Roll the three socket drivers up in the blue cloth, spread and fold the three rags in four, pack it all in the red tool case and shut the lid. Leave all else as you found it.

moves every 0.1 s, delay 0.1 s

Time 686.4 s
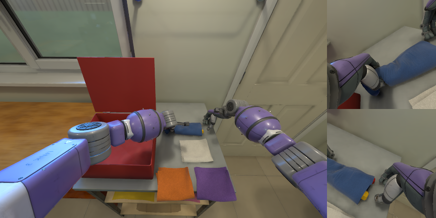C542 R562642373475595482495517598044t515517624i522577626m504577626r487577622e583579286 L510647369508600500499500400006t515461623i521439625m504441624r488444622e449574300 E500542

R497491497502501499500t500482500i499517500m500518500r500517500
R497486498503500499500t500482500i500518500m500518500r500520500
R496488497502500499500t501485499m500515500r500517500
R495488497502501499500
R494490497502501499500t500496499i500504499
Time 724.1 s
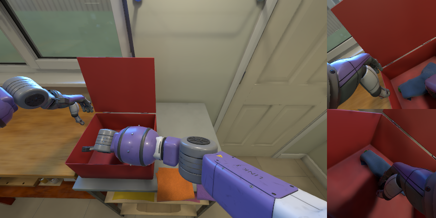C542 R445643330500599483493517598014t515532625i521561626m504561626r488562622e519579292 L412599350508600500499500400060t515490624i521415626m504416625r487415621e375543258 E500542

R491501501501499501500
hold
hold
R500500500
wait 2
R500500503
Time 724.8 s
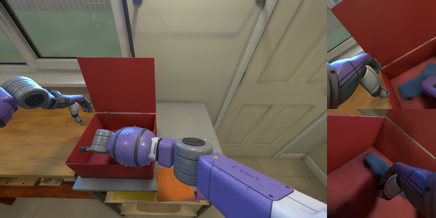C542 R442644330500599484492516598014t515532625i521561626m504561626r488562622e515578290 L412599350508600500499500400060t515490624i521415626m504416625r487415621e375543258 E500542

R500500506501500500500
R500500509
R500501510502500500500
R500501510
R500501508502500501500
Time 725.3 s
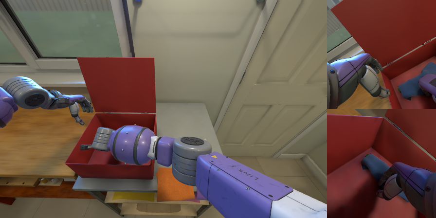C542 R442644333500599486492514599014t515532625i521561626m504561625r488562622e514577291 L412599350508600500499500400060t515490624i521415626m504416625r487415621e375543258 E500542

R500500507
R501501505501500500500
R500500503
Rm500501500
R500499498
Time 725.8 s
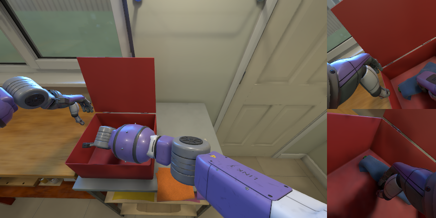C542 R442644336499599488492512599014t515532625i521561626m504561625r488562622e513577290 L412599350508600500499500400060t515490624i521415626m504416625r487415621e375543258 E500542

R501497495t500499500i500501500m500502500r500501500
R502496493
R503494494e508498505
R504492496t500497500i500504500m500503500r500504500
R505489499500501500500t500499500i500501500m500501500r500501500
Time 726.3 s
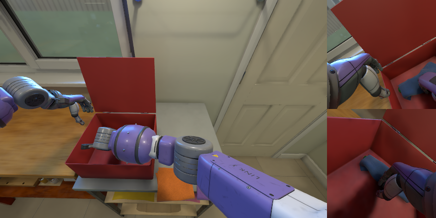C542 R442642334499599488492512599016t515531625i521562626m504563625r488563622e516577292 L412599350508600500499500400060t515490624i521415626m504416625r487415621e375543258 E500542

R505486500501501500500t500494500i500506500m500506500r500506500
R506484501502502500500t500499500i500501500m500501500r500501500
R507484502502502500500t500494500i500506500m500505500r500506500
R508487502502502500500t500499500i500501500m499500500r500501500
R509490504t500494500i500506500m500506500r500506500
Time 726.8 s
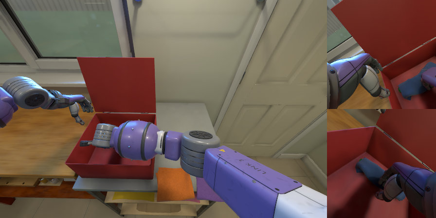C542 R445635334499600490494509599025t515527625i521567626m504567625r488567622e521576295 L412599350508600500499500400060t515490624i521415626m504416625r487415621e375543258 E500542

R510493506501501500500t500499500i500500499m500501500r499500500
R512496509502502500500t500495500i500505500m500506500r500505500
R512496511502502501500t500499500i500501500m500501500r500501500
R513497514502501501500t500494500i500506500m500506500r500506500
R513497514502501501500t500499500i500501500m501500500r500501500
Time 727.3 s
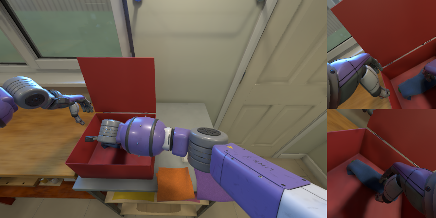C542 R451632338498600494497506600036t515522625i521572626m504573625r487573622e526575297 L412599350508600500499500400060t515490624i521415626m504416625r487415621e375543258 E500542

R513498514t500494500i500506500m500505500r500505500
R511499512501501501500t500499500i500501500m500501500r500501500
R510501511502501500500t500494500i500506500m500506500r500506500
R509502509502501500500t500499500i500501500m500501500r500501500
R508503508t500494500i500506500m500505500r500505500e506497502
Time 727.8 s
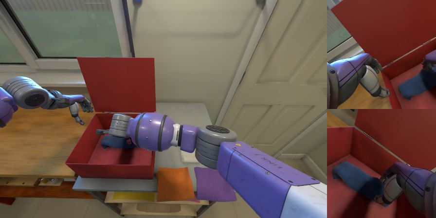C542 R457631345496600497499503600045t515517625i521577626m504577625r487577622e531575298 L412599350508600500499500400060t515490624i521415626m504416625r487415621e375543258 E500542

R508504508501501500500t500499500i500501500m500501500r500501500
R507504508502501500500t501494500i500506500m500506500r500506500
R506505506t501499500i500501500m500501500r500501500
R505505505t500494500i500506500m500506500r500506500
R503504504501500500500t500490500i500510500m500510500r500510500
